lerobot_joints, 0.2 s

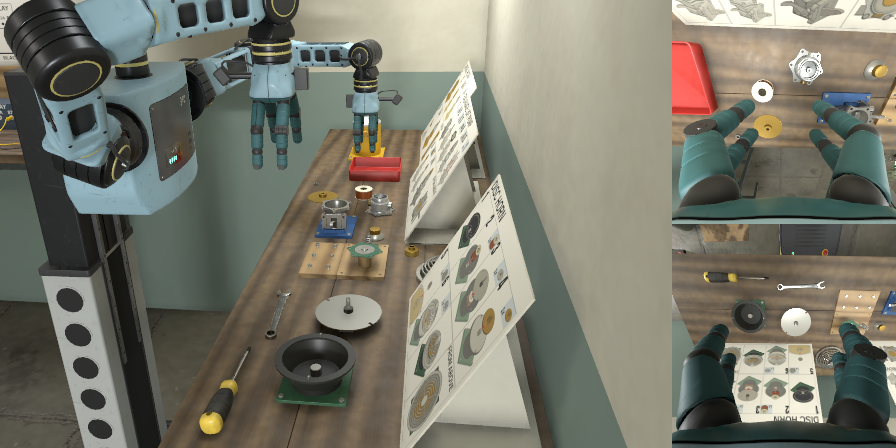R joints -20 133 52 114 -44 92 142, 362 -193 350, 0 0 -100, 0 100 0, 112, tips 19 -66 131, 19 66 131, -19 66 131, -19 -66 131. L joints 111 77 -107 97 -85 92 -71, 453 423 171, 0 -1 -100, 0 -100 1, 59, tips 19 37 131, 19 -38 131, -19 -38 131, -19 38 131. Torso joints 705. Base. Camera 574 -1128 644, -12 90 -41, 99 12 -3
{"right_j1.pos": -20.5, "right_j2.pos": 133.0, "right_j3.pos": 52.2, "right_j4.pos": 113.6, "right_j5.pos": -44.1, "right_j6.pos": 92.3, "right_j7.pos": 142.0, "right_grip.pos": 100, "right_thumb_x.pos": 18.6, "right_thumb_y.pos": -65.8, "right_thumb_z.pos": 131.2, "right_index_x.pos": 18.6, "right_index_y.pos": 65.7, "right_index_z.pos": 131.2, "right_middle_x.pos": -18.6, "right_middle_y.pos": 65.7, "right_middle_z.pos": 131.2, "right_ring_x.pos": -18.6, "right_ring_y.pos": -65.7, "right_ring_z.pos": 131.2, "left_j1.pos": 110.9, "left_j2.pos": 77.1, "left_j3.pos": -107.4, "left_j4.pos": 96.9, "left_j5.pos": -84.8, "left_j6.pos": 92.3, "left_j7.pos": -70.8, "left_grip.pos": 53, "left_thumb_x.pos": 18.6, "left_thumb_y.pos": 37.2, "left_thumb_z.pos": 131.2, "left_index_x.pos": 18.6, "left_index_y.pos": -38.3, "left_index_z.pos": 131.4, "left_middle_x.pos": -18.6, "left_middle_y.pos": -38.3, "left_middle_z.pos": 131.4, "left_ring_x.pos": -18.6, "left_ring_y.pos": 38.0, "left_ring_z.pos": 131.3, "t1.pos": 705.3, "forward.pos": 0.0, "left.pos": 0.0, "turn_left.pos": 0.0}

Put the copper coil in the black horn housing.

{"right_j1.pos": -20.5, "right_j2.pos": 133.1, "right_j3.pos": 52.1, "right_j4.pos": 113.5, "right_j5.pos": -44.2, "right_j6.pos": 92.3, "right_j7.pos": 141.9, "right_grip.pos": 100, "right_thumb_x.pos": 18.6, "right_thumb_y.pos": -65.8, "right_thumb_z.pos": 131.2, "right_index_x.pos": 18.6, "right_index_y.pos": 65.7, "right_index_z.pos": 131.2, "right_middle_x.pos": -18.6, "right_middle_y.pos": 65.7, "right_middle_z.pos": 131.2, "right_ring_x.pos": -18.6, "right_ring_y.pos": -65.7, "right_ring_z.pos": 131.2, "left_j1.pos": 106.1, "left_j2.pos": 81.1, "left_j3.pos": -109.7, "left_j4.pos": 95.9, "left_j5.pos": -88.0, "left_j6.pos": 85.9, "left_j7.pos": -75.7, "left_grip.pos": 31, "left_thumb_x.pos": 18.6, "left_thumb_y.pos": 30.2, "left_thumb_z.pos": 130.2, "left_index_x.pos": 18.6, "left_index_y.pos": -27.3, "left_index_z.pos": 130.3, "left_middle_x.pos": -18.6, "left_middle_y.pos": -27.3, "left_middle_z.pos": 130.3, "left_ring_x.pos": -18.6, "left_ring_y.pos": 27.0, "left_ring_z.pos": 130.3, "t1.pos": 705.3, "forward.pos": -0.2, "left.pos": 0.0, "turn_left.pos": 0.0}
